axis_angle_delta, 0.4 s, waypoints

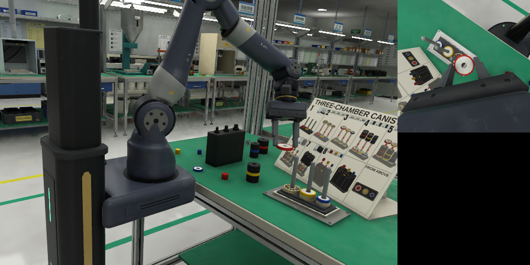R 364 -244 164, -28 -33 -90, -77 64 1, 48. Base. Camera -428 -757 413, 64 73 -25, 76 -64 7

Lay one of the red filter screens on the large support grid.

position: 0.8 -4.1 0.0; rotation: -0.24 -0.13 0.96 2.1; gripper: 4.3
base: 0.0 0.0 0.0
